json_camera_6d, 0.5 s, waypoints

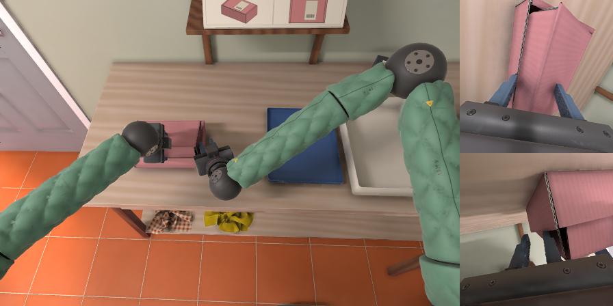R -75 -28 920, -30 -53 79, -94 30 -16, 24. L -210 -21 904, 4 6 100, -1 -100 6, 67. Base. Camera 856, -3 -52 -86
{"right": {"position": [-0.075, -0.028, 0.920], "rotation": [0.157, 0.795, 0.586, -0.939, 0.303, -0.160], "gripper": 0.024}, "left": {"position": [-0.210, -0.021, 0.904], "rotation": [-0.999, 0.008, 0.038, -0.005, -0.998, 0.065], "gripper": 0.067}, "base": [0.000, 0.000, 0.000]}

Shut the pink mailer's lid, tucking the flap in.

{"right": {"position": [-0.062, -0.038, 0.902], "rotation": [0.241, 0.806, 0.540, -0.929, 0.352, -0.111], "gripper": 0.024}, "left": {"position": [-0.211, -0.013, 0.911], "rotation": [-0.999, 0.004, 0.039, 0.013, -0.909, 0.418], "gripper": 0.066}, "base": [0.000, 0.000, 0.000]}
